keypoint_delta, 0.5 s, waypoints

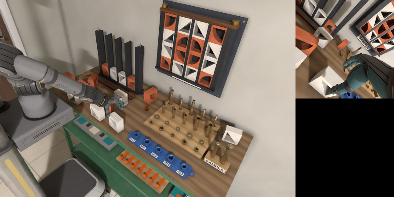R -142 691 739, 11 99 3, 75 -11 65, 63, tips 13 1 105, 18 77 105, 4 77 105. Base. Camera 1599, 3 63 78, 100 -4 0

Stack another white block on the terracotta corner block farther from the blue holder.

R500530500507499506493501494t500504500i500494500m500495500 B500501500
